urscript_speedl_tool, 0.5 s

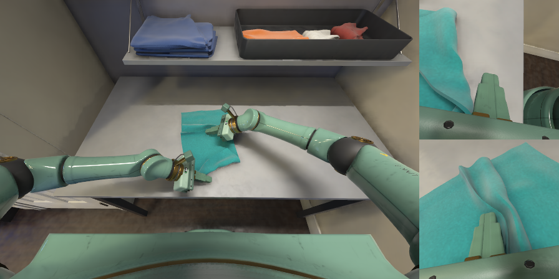R -4 545 408, -79 58 18, 23 0 97, 0. L -7 541 187, 79 62 -1, 0 -1 -100, 0. Base. Head 0 56. Camera 563, 0 83 56, 100 0 0

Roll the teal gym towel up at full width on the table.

speedl(in_tool([0.005, 0.030, 0.008, -0.02, 0.00, 0.03]), a=5) # right
rq_move(255) # right
speedl(in_tool([0.000, 0.000, 0.000, 0.00, 0.00, 0.00]), a=5) # left
rq_move(255) # left
set_base([0.000, 0.000, 0.000])
set_head([0.00, 0.00])
